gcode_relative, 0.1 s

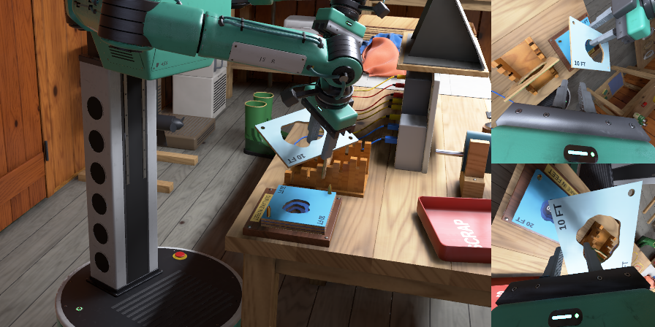R 637 -149 163, -32 28 -91, -88 27 39, 39. L 554 -10 275, 2 -45 -89, -30 -85 43, 20. Base. Camera 1295 -1232 612, -57 74 -37, 78 62 4

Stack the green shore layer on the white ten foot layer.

T1 G91 G1 X3.3 Y-0.2 Z-6.4 A-1.1 B-1.9 C3.4 S29.1
T2 G91 G1 X-0.1 Y4.3 Z-5.8 A1.8 B-0.8 C-3.7 S20.4
